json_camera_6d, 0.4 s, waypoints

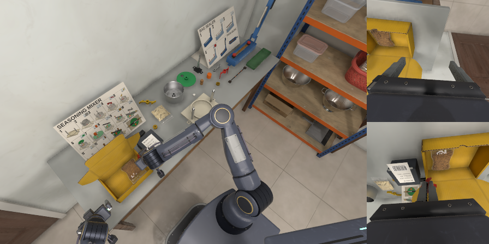R -198 180 996, -36 16 92, -69 62 -38, 3. L -370 384 838, -40 13 91, -68 62 -38, 110. Base. Camera 1151, 4 -49 -87
{"right": {"position": [-0.198, 0.180, 0.996], "rotation": [0.633, 0.766, 0.117, -0.685, 0.624, -0.377], "gripper": 0.003}, "left": {"position": [-0.370, 0.384, 0.838], "rotation": [0.618, 0.770, 0.160, -0.680, 0.625, -0.384], "gripper": 0.110}, "base": [0.000, 0.000, 0.000]}

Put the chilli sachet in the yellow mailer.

{"right": {"position": [-0.276, 0.232, 1.023], "rotation": [0.636, 0.765, 0.103, -0.685, 0.621, -0.381], "gripper": 0.005}, "left": {"position": [-0.370, 0.385, 0.838], "rotation": [0.618, 0.770, 0.160, -0.680, 0.625, -0.383], "gripper": 0.110}, "base": [0.000, 0.000, 0.000]}
